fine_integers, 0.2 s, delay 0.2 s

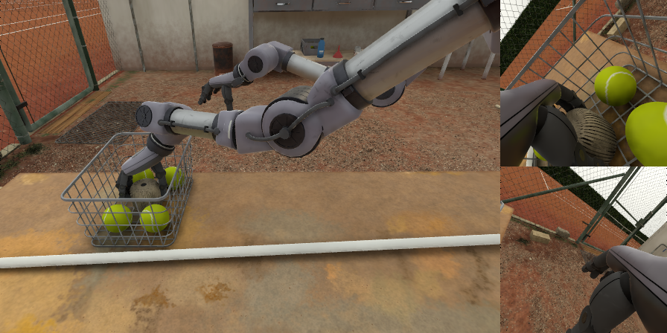R 674 -52 667, 27 1 -96, 96 -6 27, 96, tips 15 -12 123, 26 105 124, 5 106 125, -16 106 122, -40 102 103. L 677 267 549, -6 13 -99, -87 -49 -1, 67, tips 15 -4 124, 24 -85 126, 5 -87 126, -14 -81 122, -37 -88 109. Base. Camera 134 640 1009, 44 -72 -54, -86 -51 -1
67421,-5238,66707,21440,20244,3080,9600,1501,-1203,12307,2592,10541,12444,500,10633,12533,-1610,10617,12174,-3972,10201,10319,67701,26726,54889,-26422,15444,1828,6673,1489,-414,12433,2393,-8485,12582,500,-8688,12570,-1378,-8053,12175,-3657,-8757,10944,0,0,0

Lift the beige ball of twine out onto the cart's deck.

67409,-5235,66695,21440,20245,3080,9600,1499,-1201,12307,2592,10539,12445,500,10631,12533,-1610,10615,12175,-3972,10200,10320,67678,26721,55477,-26425,15445,1832,5177,1489,-1414,12433,2410,-8458,12561,500,-8449,12495,-1392,-8105,12177,-3560,-8197,10954,0,-6,-1
